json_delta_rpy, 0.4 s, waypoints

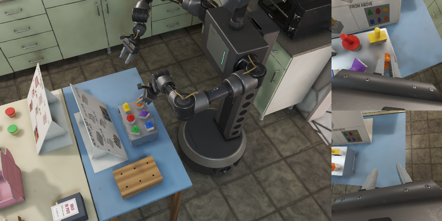R 579 -292 186, 56 17 -81, 28 -96 0, 52. L 578 -3 122, 53 -26 -81, -45 -89 0, 13. Camera 819 1014 1501, -21 -53 -82, -94 35 2

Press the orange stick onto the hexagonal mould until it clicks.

{"right": {"position": {"x": 0.3, "y": 0.5, "z": -0.2}, "rotation": {"roll": -0.1, "pitch": 0.1, "yaw": 0.2}}, "left": {"position": {"x": 0.0, "y": -0.3, "z": -1.7}, "rotation": {"roll": 0.1, "pitch": 0.1, "yaw": -0.1}, "grip": 0.54}}
